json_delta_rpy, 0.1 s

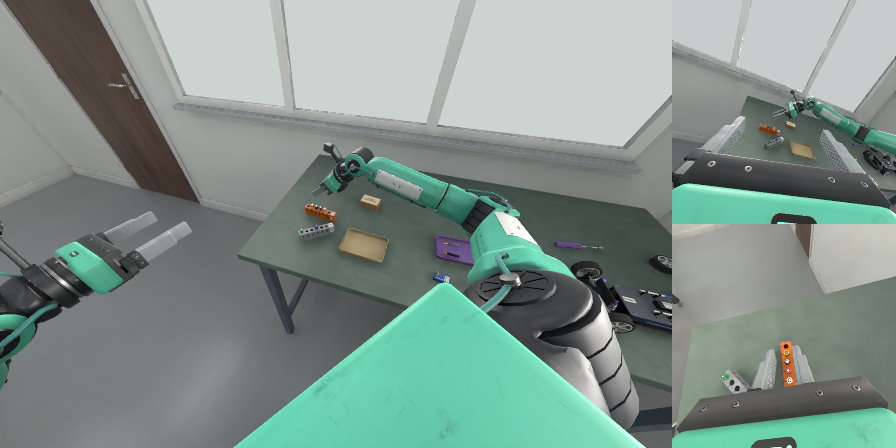R 704 -374 922, 60 37 -71, 53 -85 0, 24. L 522 41 1129, 44 -90 -7, -87 -44 22, 110. Camera 122 -48 1404, 59 -41 -70, -57 -82 0

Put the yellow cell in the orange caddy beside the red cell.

{"right": {"position": {"x": -10.1, "y": -6.2, "z": 12.3}}, "left": {"position": {"x": -0.4, "y": 0.0, "z": 0.2}}}
